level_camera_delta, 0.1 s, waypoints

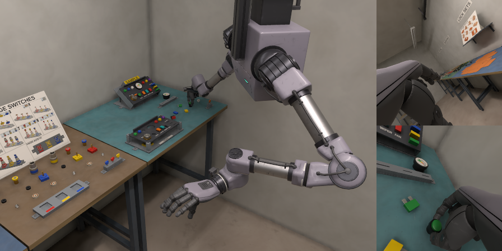R 27 954 1985, -2 100 3, -25 -4 97, 11, tips 13 28 124, 22 63 125, 5 44 66, -12 41 58, -27 38 54. L -23 754 789, -56 77 -31, 67 64 38, 96, tips 15 12 123, 26 -105 124, 5 -106 125, -16 -106 122, -40 -102 103. Base. Camera 981, 1 49 87, 100 -1 0

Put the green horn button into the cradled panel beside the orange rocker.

R500489500500499499489t505517495i499485495m500501496r500500498l500502497 L500500500 B500501500
